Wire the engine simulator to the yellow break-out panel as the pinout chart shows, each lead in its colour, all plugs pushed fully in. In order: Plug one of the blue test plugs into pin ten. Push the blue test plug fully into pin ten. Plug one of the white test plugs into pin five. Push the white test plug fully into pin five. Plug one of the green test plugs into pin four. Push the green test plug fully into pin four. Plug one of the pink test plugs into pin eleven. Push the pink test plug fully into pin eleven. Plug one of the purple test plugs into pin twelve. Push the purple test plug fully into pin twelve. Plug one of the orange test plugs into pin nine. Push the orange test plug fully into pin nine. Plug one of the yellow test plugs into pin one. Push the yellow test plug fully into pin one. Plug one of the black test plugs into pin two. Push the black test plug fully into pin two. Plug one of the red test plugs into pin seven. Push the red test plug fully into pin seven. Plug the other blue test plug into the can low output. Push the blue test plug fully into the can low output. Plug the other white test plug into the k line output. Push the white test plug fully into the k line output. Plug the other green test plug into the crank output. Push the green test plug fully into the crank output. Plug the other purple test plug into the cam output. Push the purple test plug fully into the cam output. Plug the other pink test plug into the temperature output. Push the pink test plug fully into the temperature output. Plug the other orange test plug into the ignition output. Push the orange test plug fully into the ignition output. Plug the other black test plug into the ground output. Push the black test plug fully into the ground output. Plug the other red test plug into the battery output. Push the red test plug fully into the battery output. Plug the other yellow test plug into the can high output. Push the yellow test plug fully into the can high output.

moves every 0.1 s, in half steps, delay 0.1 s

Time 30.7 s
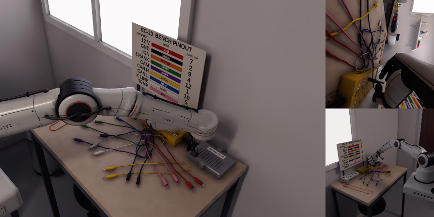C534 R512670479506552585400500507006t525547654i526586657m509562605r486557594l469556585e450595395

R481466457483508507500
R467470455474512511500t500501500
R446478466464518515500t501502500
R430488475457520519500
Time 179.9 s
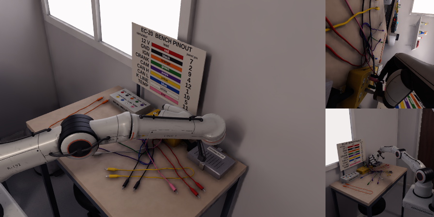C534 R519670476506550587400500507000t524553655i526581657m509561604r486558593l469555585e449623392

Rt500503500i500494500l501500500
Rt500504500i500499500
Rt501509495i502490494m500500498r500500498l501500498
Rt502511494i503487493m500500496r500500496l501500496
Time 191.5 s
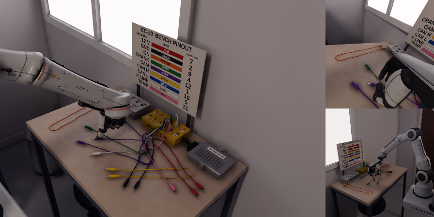C534 R448680467469595501504500600003t524548655i526585657m509561605r486557594l470555585e397567386

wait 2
R500498498
R500498498
R498504498
R496514501500496500500
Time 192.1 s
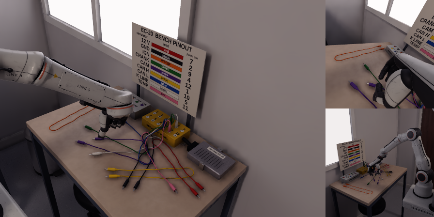C534 R449680467469595501504500600003t524548655i526585657m509561605r486557594l470555585e398567386

R493526503500492500500
R491538506502488500500
R489542504502488500500
R488536502500492500500
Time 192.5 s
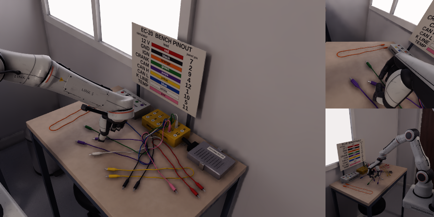C534 R447688468469595499496500600003t524548655i526585657m509561605r486557594l470555585e402570390

R490526500
R494514499
R496510499
R498508498
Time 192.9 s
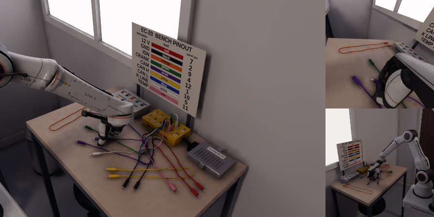C534 R446692468469595498494500600003t524548655i526585657m509561605r486557594l470555585e403571391

R498508498
hold
Ri499501500
Rt500504500i500495500
hold
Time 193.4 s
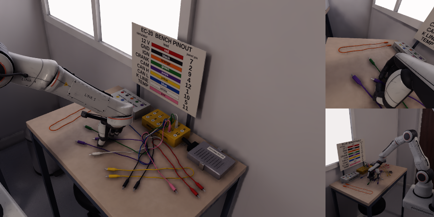C534 R445693468469595498495500600002t525550654i526584656m509561605r486557594l470555585e404571391

hold
Rt500498500i499500500
Rt500507497i501492496m500500498r500500498l500500498
Rt502517491i504483490m500500495r500500496l501500496
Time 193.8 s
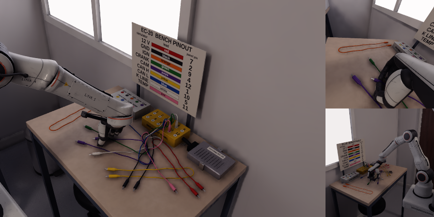C534 R445693468469595498495500600000t525552653i526580656m509561605r486557593l470555584e404571391

R499502496t503524487i505478486r500500496
Rt503520490i502481489m500500495r500500496l501501496
Rt503522489i500480488m500500496r500500496l501501496
R500502498m500500496r500501496
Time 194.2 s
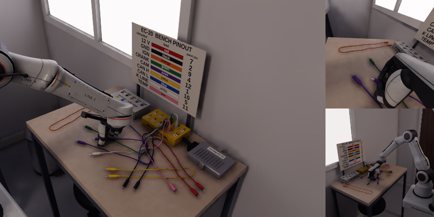C534 R445693468469595498495500600000t524553653i527578655m509562598r486557588l470556579e404571391

Rt504523488i504479488m500500496r500501496l500501497
Rt504523487i503478487m500500496r500501496l500501497
Rm500500496r500501496l500501497
Rm500501496l500501497
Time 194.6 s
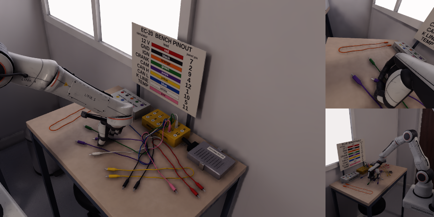C534 R445693468469595499495500600000t524553653i527578655m509562593r486558583l470558575e404571391

Rr499502498l500501498
Rm500502498r499502498l500501498
hold
R500498498t505524487r500502499
R500490500502500500500
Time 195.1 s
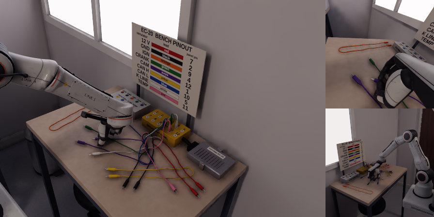C534 R445693468469595498495500600000t524553653i527578655m509564589r486560580l469559572e404571391

R504478499504498497500
R509462496505496493500t504520489i503481489m500501499r499501499l500501500
R522448496508492488500t503516491i502485491m500501497r499501497l500501498
R531438494513488481500t503511494i501489494
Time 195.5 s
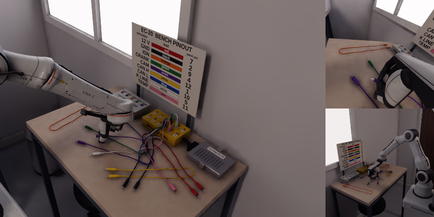C534 R448686468474597501491496600000t524554654i526579656m509565588r485562579l468560571e401569389

R541436492520484476500i502490494m500500499r500501499l501500500
R551438490523480471500t503510495i502491495m500500501r500500501
R561442488526476466500t502513493i502488493
R567446487529474462500t503515492i503486492m500499501l500499501
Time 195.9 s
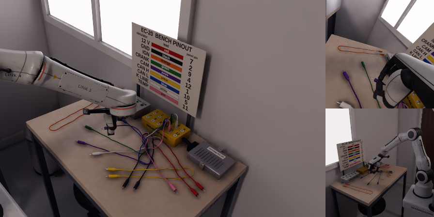C534 R461672467495599516474483595000t525553654i526579656m509565588r486562579l469560571e397566384

R567452487529474462500t503518490i503484490m500499501
R569452487529474460500t503520489i504482489
R571458486529474460500t504522487i502479486l501500501
R573462486529474462500t504524486i501478485
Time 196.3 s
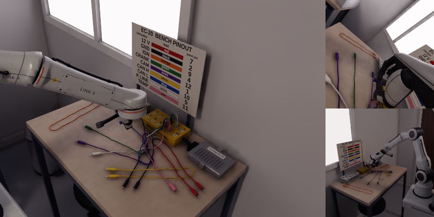C534 R477662466518590539450474583000t525553654i526578656m509564588r486561579l468559572e400567381

R575472486531472461500i504479486
R579484487531472459500
R581494486531474459500
R583500488529474462500
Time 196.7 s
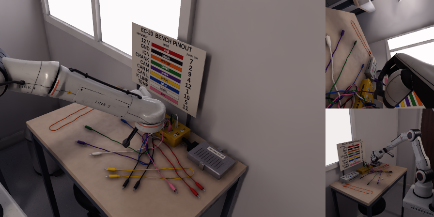C534 R492656465531573561429475566000t525554654i527578656m509564588r485562579l468559572e408570380

R583504488529474462500
R584508492529476462500
R581512497528478464500
R574516506525480469500
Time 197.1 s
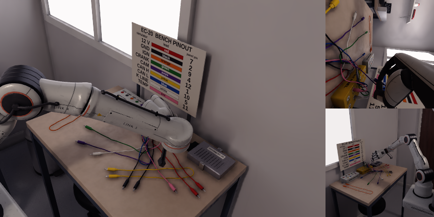C534 R513656464534545583411487543000t525554654i527578656m509564588r485562579l468559572e430586380

R563520512519484474500
R547522520513490481500
R528518519508496488500
R515514513
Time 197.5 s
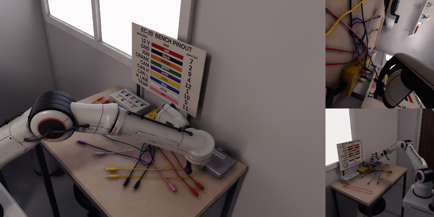C534 R524659468531532590406496534000t525554654i527578656m509564588r485562579l468559572e440599382

R505508507502502498500t505522486i504480488
Rt504518489i502484491m500501499r500501499l500501499
Rt504514492i503488494m500501497r500501497l500501498
Rt501512495i502488495m500501498r500501498
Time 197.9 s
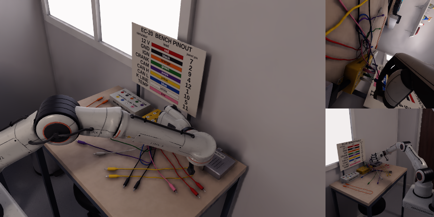C534 R525661469531530590406497534000t525553654i526578656m509564588r486562579l468560571e442602383

Rm500500501r499500500l501500500
Rt501512494l501499501
hold
R496498501
Rt502513493r500500501l501500501
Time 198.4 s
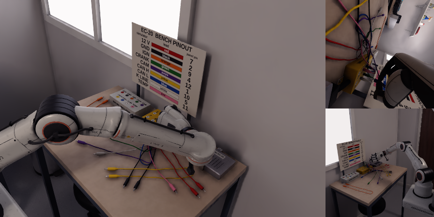C534 R525661469532530590406497534000t524553655i526578657m509565588r485562578l468560571e442602383

hold
hold
R496504499501498496500
R496512499501498494500
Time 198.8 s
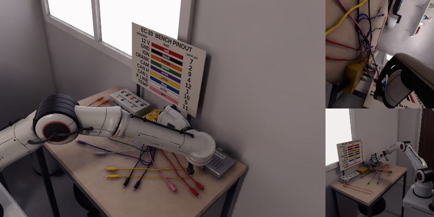C534 R525661470532530590406497534000t524553655i526578657m509565588r485562579l468560572e442602383

R496524501498500492500
R494530501498500490500
R494532501
R496528499499502496500m500499501
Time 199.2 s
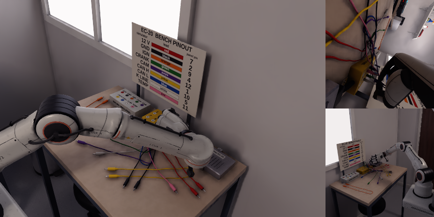C534 R524667470533528590406503533000t524553655i526578657m509565588r485562579l468560572e442603383

R498518498
R498510498
R498506498
R498506500
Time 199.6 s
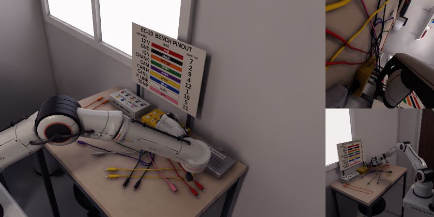C534 R525671470534528590406504534000t524553655i526578657m509564589r485562579l468560572e443603383

R498506500
R498506500
R498504500
R498506502
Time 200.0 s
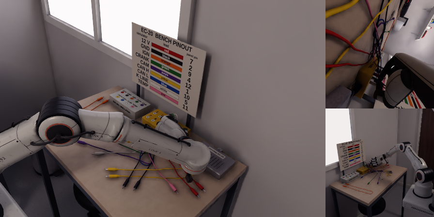C534 R525673470534528590406504534000t524553655i526578657m509564589r485562579l468560572e443604383

R496506503t502516492i503485492
R494504499t502514493i503486493
R495504497t503517492i504484491
R499504496t503520490i503482489
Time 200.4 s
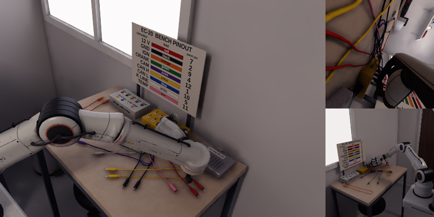C534 R524674470534528590406504534000t524553655i526578657m509564589r485562579l468560572e443604383

R501506496t504521488i499479485
R505504495t505523487i494478484
R500498500t508525485i502474482
hold
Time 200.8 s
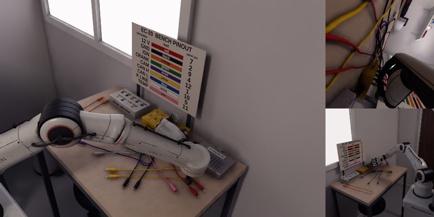C534 R525675469534528590406504534000t521555654i526579658m509564589r485562579l468560572e444605383

R496496503t507525485
Rt507524486i505475483
Rt506520489i504479486m500501499r500500499
Rt506522488i504477485
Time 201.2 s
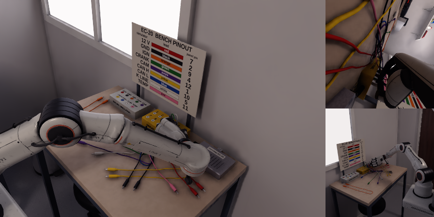C534 R524675470534528590406504534000t520555654i526579658m509564589r485562579l468560572e444605383

Rt506524486i505475483
Rt506525485i505474482m500500501
R500500500
R500504502t508526485i505473482
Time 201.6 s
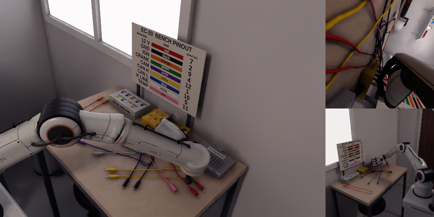C534 R524675470534528590406504534000t520555654i526579658m509565589r485562579l468560572e444605383

R498506502
R494508501
R495508497
R497510494
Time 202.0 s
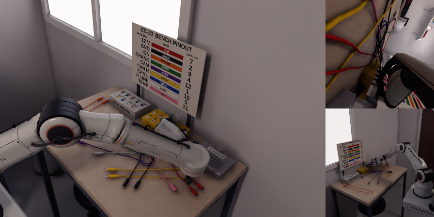C534 R524675470534528590406504534000t520555654i527578658m509565589r485562579l468560572e444605383

R499510494
R504510497
R502510500
R498506502
